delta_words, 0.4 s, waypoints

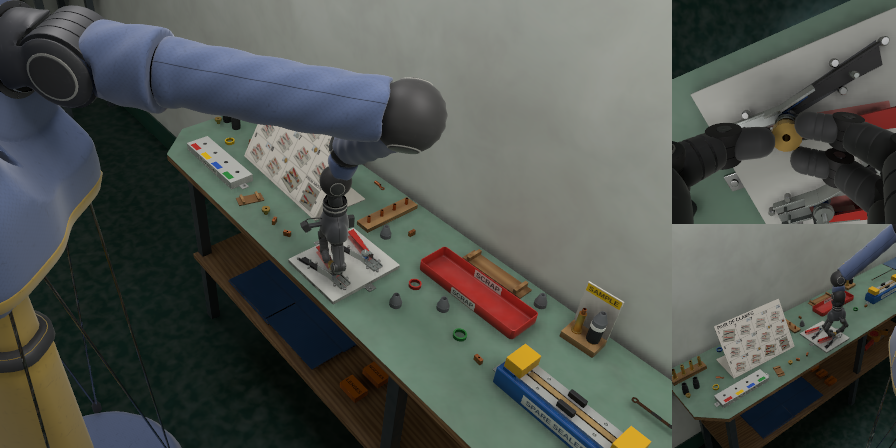R 20 1111 1214, 0 100 -1, -22 1 98, 13, tips 0 -18 159, 15 17 161, -15 16 161. Base. Camera 1163, 2 63 78, 100 -2 0

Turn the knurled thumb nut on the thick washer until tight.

R left 2 down 4 away 1 cw 43 close 13t500523485i500479488m500480488 B500500500
